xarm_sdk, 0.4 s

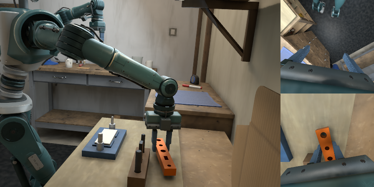R 324 -634 50, -1 -1 -100, 88 -47 -1, 34. L 409 79 351, 0 0 -100, 0 100 0, 110. Base. Camera -165 -1198 409, 56 80 -23, 83 -56 5
right.set_servo_cartesian([324.0, -633.8, 49.7, -179.7, 0.8, 61.9])
right.set_gripper_position(261)
left.set_servo_cartesian([409.3, 78.7, 351.3, -180.0, 0.0, -179.9])
left.set_gripper_position(850)
base.move(0.0, 0.0, 0.0)

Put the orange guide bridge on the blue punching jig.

right.set_servo_cartesian([320.8, -632.6, 132.7, -179.9, 1.0, 57.2])
right.set_gripper_position(2)
left.set_servo_cartesian([408.9, 79.8, 351.4, -179.9, 0.0, -179.9])
